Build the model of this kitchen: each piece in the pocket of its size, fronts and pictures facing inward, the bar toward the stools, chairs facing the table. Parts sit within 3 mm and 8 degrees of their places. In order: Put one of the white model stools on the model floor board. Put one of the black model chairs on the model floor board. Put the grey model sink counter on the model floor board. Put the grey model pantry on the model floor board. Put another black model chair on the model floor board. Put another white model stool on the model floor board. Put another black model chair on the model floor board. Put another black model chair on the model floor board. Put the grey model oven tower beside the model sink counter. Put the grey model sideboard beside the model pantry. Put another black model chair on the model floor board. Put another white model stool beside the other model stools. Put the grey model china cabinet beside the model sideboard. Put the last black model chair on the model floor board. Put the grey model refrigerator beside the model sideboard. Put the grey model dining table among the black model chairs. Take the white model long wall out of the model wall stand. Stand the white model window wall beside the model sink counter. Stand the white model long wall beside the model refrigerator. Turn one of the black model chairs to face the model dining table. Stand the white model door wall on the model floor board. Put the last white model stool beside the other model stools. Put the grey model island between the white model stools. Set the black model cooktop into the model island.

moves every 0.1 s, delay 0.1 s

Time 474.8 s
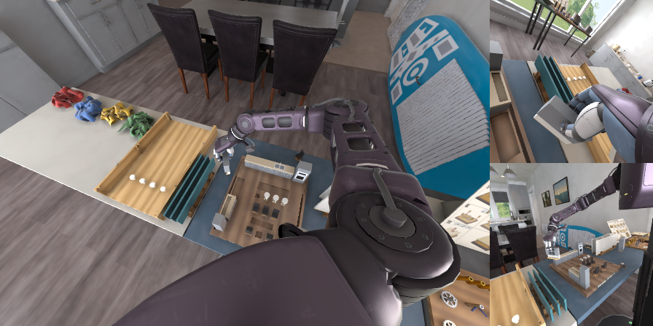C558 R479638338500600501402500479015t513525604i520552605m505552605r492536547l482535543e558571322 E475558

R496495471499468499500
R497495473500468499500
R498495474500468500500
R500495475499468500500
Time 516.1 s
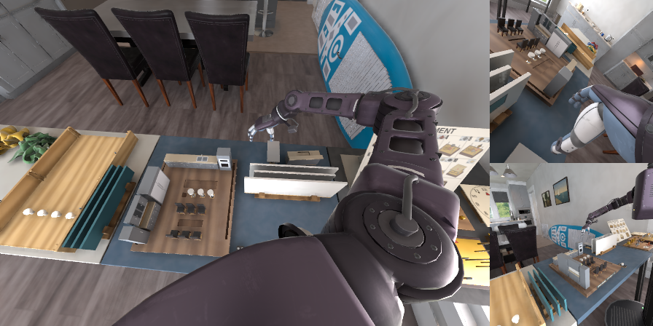C558 R518629358499600500400499509070t512498605i520580606m506580605r491534555l482533550e580559312 E475558

R533527513
R525538509
R516542506
R508537502
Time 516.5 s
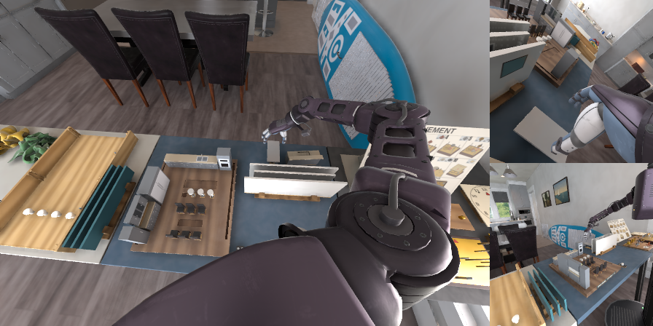C558 R532642363500600500400500509070t512498605i520580606m506580605r491534555l482533550e580565311 E475558

R503525500
R500512499
hold
hold
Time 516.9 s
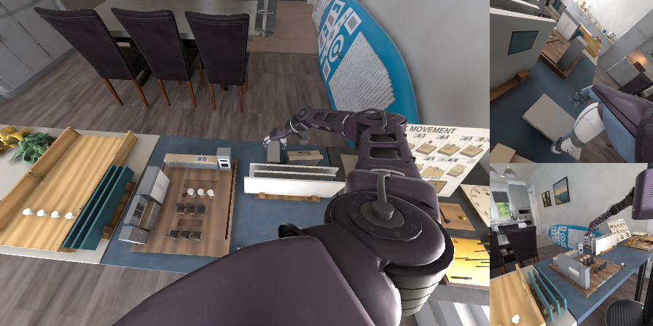C558 R534651364500600500400500509070t512498605i520580606m506580605r491534555l482533550e576572312 E475558

hold
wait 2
R499498500
hold
hold
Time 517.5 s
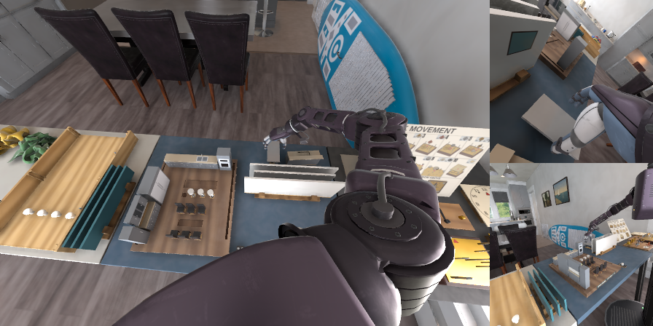C558 R533651364500600500400500509070t512498605i520580606m506580605r491534555l482533550e576572312 E475558

hold
R499508499
R499517499e490509504
R498519499
R499515500
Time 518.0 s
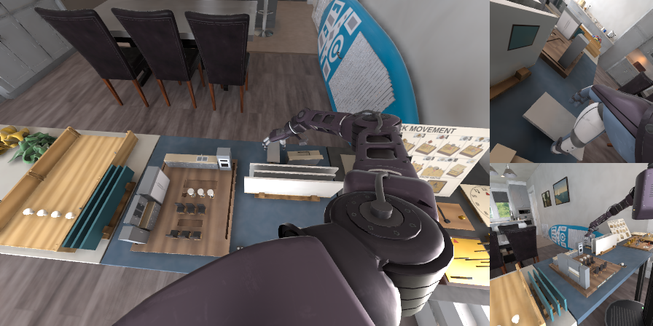C558 R533654364500600500400500509070t512498605i520580606m506580605r491534555l482533550e574574313 E475558

R500509499
hold
hold
hold
Rt500511500i500489500m500488500
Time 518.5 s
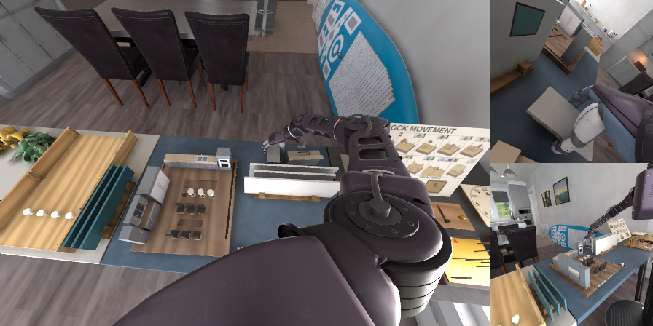C558 R533659364500600500400500509070t512498605i520580606m506580605r491534555l482533550e572576313 E475558

hold
Rt500510500i500491500m500494500
Rt500499500i500501500
Rt501506500i500499500m500497499r500500499
